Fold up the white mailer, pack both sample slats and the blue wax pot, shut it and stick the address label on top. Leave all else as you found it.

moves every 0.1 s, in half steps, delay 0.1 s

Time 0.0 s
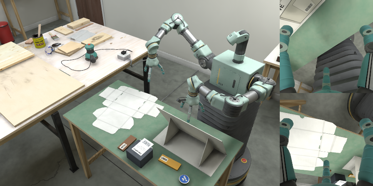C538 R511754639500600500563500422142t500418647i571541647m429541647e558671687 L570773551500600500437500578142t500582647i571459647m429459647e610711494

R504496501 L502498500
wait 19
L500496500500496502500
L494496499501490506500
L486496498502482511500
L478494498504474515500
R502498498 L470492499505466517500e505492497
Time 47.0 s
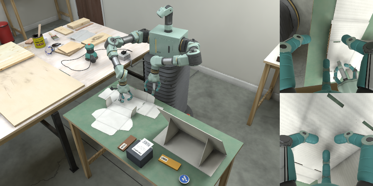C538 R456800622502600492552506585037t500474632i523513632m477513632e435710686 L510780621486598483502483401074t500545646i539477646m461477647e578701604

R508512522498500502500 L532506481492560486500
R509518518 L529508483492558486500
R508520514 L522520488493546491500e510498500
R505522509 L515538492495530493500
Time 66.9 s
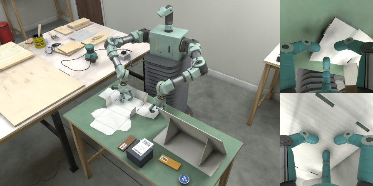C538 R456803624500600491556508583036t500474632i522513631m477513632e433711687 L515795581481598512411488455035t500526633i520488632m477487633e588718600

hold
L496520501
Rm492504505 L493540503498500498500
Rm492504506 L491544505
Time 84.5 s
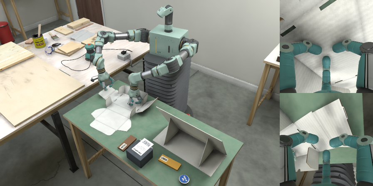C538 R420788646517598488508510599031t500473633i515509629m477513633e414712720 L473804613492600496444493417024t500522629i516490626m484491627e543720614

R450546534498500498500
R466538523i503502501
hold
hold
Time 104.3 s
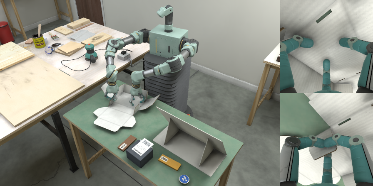C538 R434793615492600498600508498000t500490630i508498628m497506636e437715684 L477801615492600497444493417059t500538639i533482635m467482637e547717612

Rm522476469
Lt500499501i500499509
Lm499499504
R502494500500496500500 Li501498509m499498504
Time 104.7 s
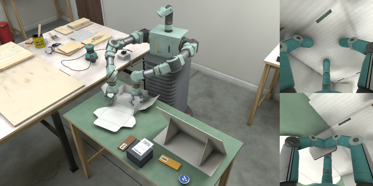C538 R434793615492600498600508498000t500490630i508498628m497506636e437715684 L477801615493600498444494417059t500537639i533481636m468482638e546717612

R503494505500480502500 Li501498509
R507492509499464504500 Li501498509
R510492514501454506500 Lt500500499i502498509
R514494515501458506500
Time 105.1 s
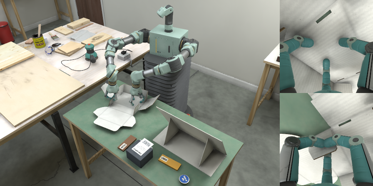C538 R434793615492600497600508503000t500490630i507498628m497505637e436714685 L477801615493600498444494417059t500537640i532481637m468481639e546717612

R518496515499476506500
R522500514495498505500t500517486i482495483 Li503498509
R526502517493514505500
R529506519491524503500
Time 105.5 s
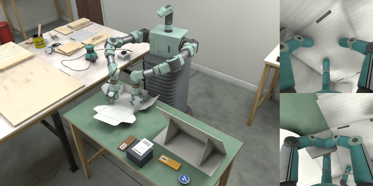C538 R435792617488599494597513522001t500489631i507498629m495504638e434712687 L477801615494600497444494417059t500537639i532481638m468481640e546717612

R531510521489528502500 Li503499508
R532516524487530502500
R534524526486528502500m525478465
R533530530486522502500
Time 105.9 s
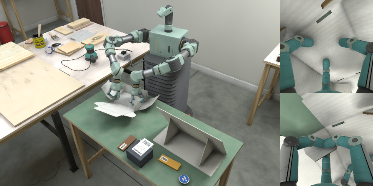C538 R439793619483598489598517506000t500489630i506498628m494503639e432710690 L477801615494600497444494417059t500537639i532481638m468481640e546717612

R529536531487514502500t500516489i483495484m527479465 Li504499508m499500501
R523540530489506502500
R516542527493502503500t500515491m529482464
R510538522495500503500m533487462 Li505498508
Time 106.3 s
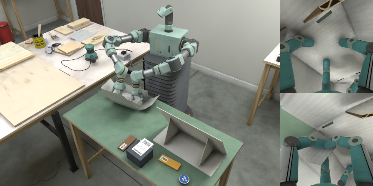C538 R443796623480596481598520494001t500490628i505499628m490500639e429711693 L477801615494600497444494417058t500537639i532482638m467481640e546717612

R506532515 Lm499499501
Li506497508
hold
hold
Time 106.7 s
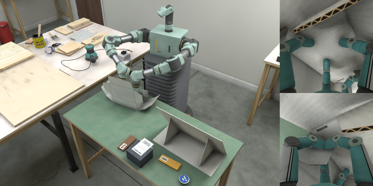C538 R444798625477595477597522494001t500490628i505500628m489499638e428713694 L477801615494600497444494417058t500537639i531482638m467482639e546717612

L499522508501496506500t500501501i507496508
L498498514501492506500t500504504i511494512m496496506
L497474518501490506500t500510509i513491513m491493509
L497450518499490506500t500511508m494496506
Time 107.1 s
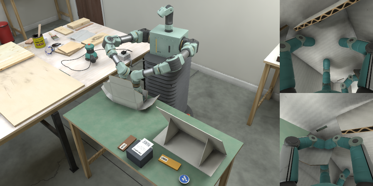C538 R445799625478595477597521494001t500491628i505500627m489499638e428713694 L477800616494600497446494416059t500538640i533485640m466480641e546716612

L503428517499496506500i510489506m498499502
L508404512497504506500t500501500i503495500
L528396503493522507500t500497499i497501496
L545402496488536508500i495503496m501501500
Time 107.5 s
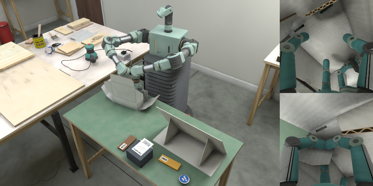C538 R445799624478595478598521494000t500492628i505501627m489499638e428712694 L476792618492600496449492414081t500548648i544475651m460476647e548709612

L561408490486546510500
L561416488486548510500
R499514508 L544442491488534508500i500500499
L523470496
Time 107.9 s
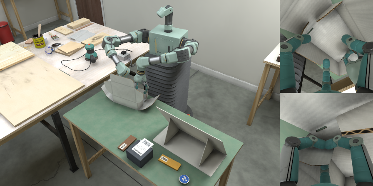C538 R445799625478595478598521494000t500492628i505501627m489499638e428712694 L485774617484598491431483430074t500545647i539478647m461477647e561697610

L508492499498506500500
hold
L500498502
L500498502
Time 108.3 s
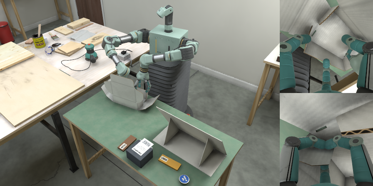C538 R445799625478595478598521494000t500492628i505501627m489499638e428712694 L488770616482598490426479436074t500545647i539477647m461477647e565694609

L513500506500488500500
L536506512498468500500
L557510522498450500500
L568514528496440499500
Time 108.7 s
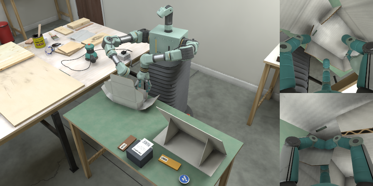C538 R445799625478595478598521494000t500492628i505501627m489499638e428712694 L490770617483598489430480432074t500545647i539477647m461477647e566694609

L568522542493444503500e514490500
L561534561484456509500
L545550571475472514500
L527568566471486515500
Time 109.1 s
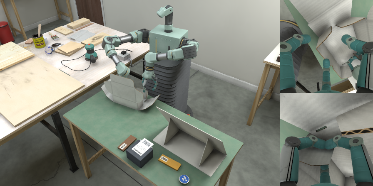C538 R445799625478595478598521494000t500491628i505501627m489499638e428712694 L501774623486597479455475414074t500545647i539477647m461477647e569691609

L507566540475496514500
L491550503484500509500
L480528474491500507500
L476510459
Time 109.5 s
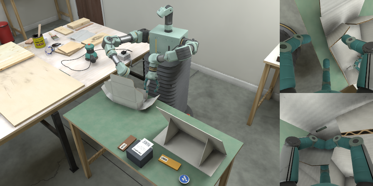C538 R444799625478595478598521494000t500492628i505501627m489499638e428712694 L504784630480591465462459417074t500545647i539477647m461477647e561695611

L481502466
L491494480500500500500
L509482493504500499500
L529464499507500495500
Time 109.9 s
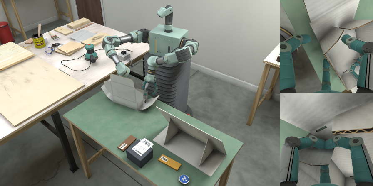C538 R445799625478595478598521494000t500492628i505501627m489499638e428712694 L500786624479590463463458417074t500545647i539477647m461477647e561697610

L546446490512504492500e568460495
L555434473514510490500e592454495
L554434456512524490500
L550446448506540491500
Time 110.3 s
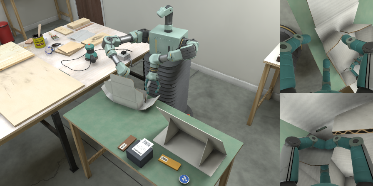C538 R445799625478595478598521494000t500492628i505501627m489499638e428712694 L506779622481593468460463416074t500545647i539477647m461477647e571691609

L544460445497554491500
L540470444493562493500
L538472444491564494500
L538474444491564494500
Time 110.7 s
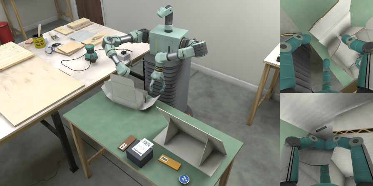C538 R445799625478595478598521494000t500492628i505501627m489499638e428712694 L514771613478594475437467430074t500545647i539477647m461477647e588687608

L540480444490564496500
L542490444491564494500
L542500444491564494500e569520502
L540508444491564494500
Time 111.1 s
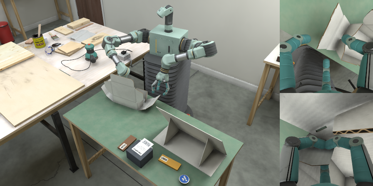C538 R445799625478595478598521494000t500491628i505501627m489499638e428712694 L521768604472594479415466460074t500545647i539477647m461477647e603689609

L538512444490564496500e558542496
L536512443490564496500e548546494
L532516445491564494500
L525522447489564494500
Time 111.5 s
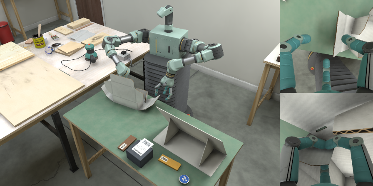C538 R445799625478595478598521494000t500491628i505501627m489499638e428712694 L527770594468594486406467495074t500545647i539477647m461477647e613694608

L514534454487560494500
L504546462485554495500
L496554473484546497500
L491558480488536498500
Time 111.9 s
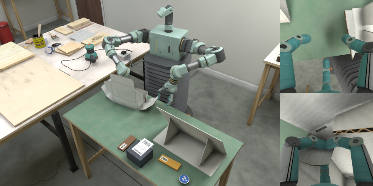C538 R445799625478595478597521494000t500491628i505501627m489499638e428712694 L531774586467594491408470527074t500545647i539477647m461477647e616700607

L492548488492524501500
L493530495
hold
L498500502498502500500
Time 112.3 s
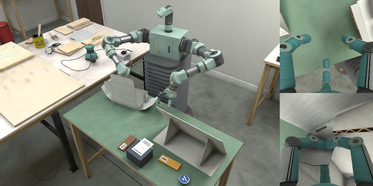C538 R445799625478595478598521494000t500492628i505501627m489499638e428712694 L530784582466594492416473547074t500545647i539477647m461477647e614705605

hold
hold
R499516508 L481504505499500504500
R499518508 L460510509500500510500
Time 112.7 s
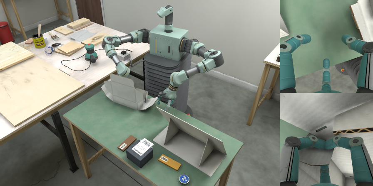C538 R445799625478595478597521494000t500492628i505501627m489499638e428712694 L529784582466594491416474548074t500545647i539477647m461477647e613705605

R499520508 L442508520498498514500
L434498529495496517500
L428486539491496517500
L426480544487494516500e454488494
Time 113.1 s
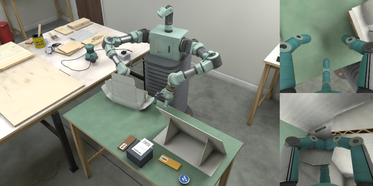C538 R445800625478595478597521494000t500492628i505501627m489499638e428713694 L521785585460591490418469548074t500545647i539477647m461477647e610707604

L423476548483494515500
L425476548482492513500
L429478545484492511500
L436482540486494508500t500496496i496502497m504502496
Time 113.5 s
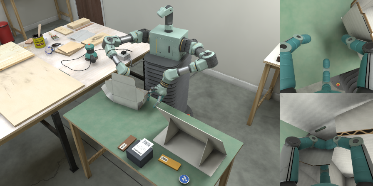C538 R445800625478595478597521494000t500492628i505501627m489499638e428713694 L509782592452586481419465548074t500545647i539477647m461477647e602705603

L444492531t500491491i490506487m510506487
L451498524493498503500t500490489i491505490m509505490
L458504519t500490496i491505497m508505498
L460504518t500485494i483510493m517510494
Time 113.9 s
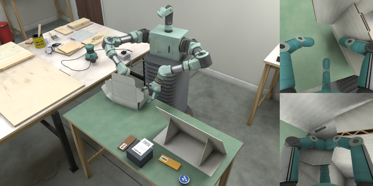C538 R445800625478595478598521494000t500492628i505501627m489499638e428713694 L499780597450583475419465547055t500536639i530482637m470483638e593705602

L463508516500498502500t500479490i473515485m526515486
L467510517500494502500t500482489i474515482m526515482
L471514517500490502500t500512502i512493500m489493499
L473514518500488502500t500521505i521488508m479488507
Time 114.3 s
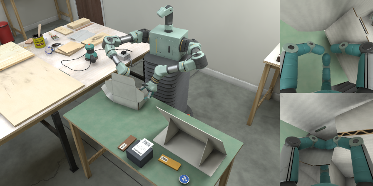C538 R445800625478595478598521494000t500492628i505501627m489499638e428713694 L493781600449582473419465546005t500515629i507496626m492496627e586706602

L481512515t500525506
Lt500519503e482504501
Lt500516503
Lt500512503
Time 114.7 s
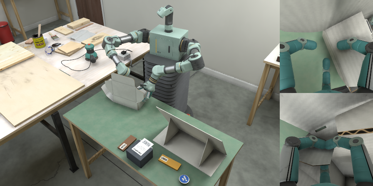C538 R445800625478595478597521494000t500492628i505501627m489499638e428713694 L490783601449581471417463542048t500534632i527484634m473484634e582708602

Lt500507503
Lt500503503
Lt500500503
Lt500498502
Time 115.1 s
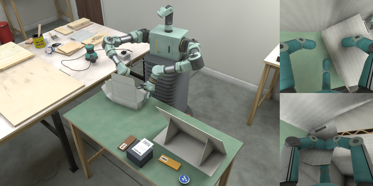C538 R445800625478595478597521494000t500492628i505501627m489499638e428713694 L489783602449581471417463542055t500542634i528484634m472484634e581708602

Lt500497502
R497516508 Lt500496501
L500502500500498498500t500496500
L500502498t500496501i502499502m498499502
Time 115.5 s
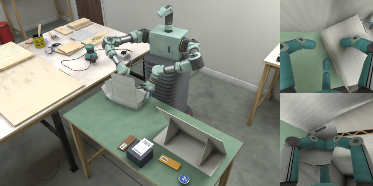C538 R445800625478595478598521494000t500492628i505501627m489499638e428713694 L489783602449581471417463542054t500539636i528484634m472484634e581708602

L494504497501496496500t500500507i505497505m496498505
L487508496499492492500t500500506i502499502m498499502
L480512497492488485500t500504508i504498505m496498505
L478516498486486473500i500500501m500500501
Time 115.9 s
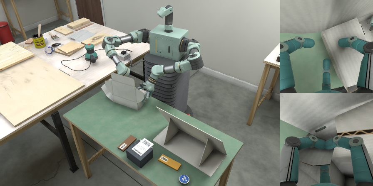C538 R445800625478595478597521494000t500492628i505501627m489499638e428713694 L488783602451582470416464540056t500536639i531482637m469482637e580707602

L482520499481488470500t500503502i501499502m499499502
L487526502481492470500t500500498i498501498m502501498
L496530501484496477500t500493492i496503494m504502494
L500534500487500480500t500496494
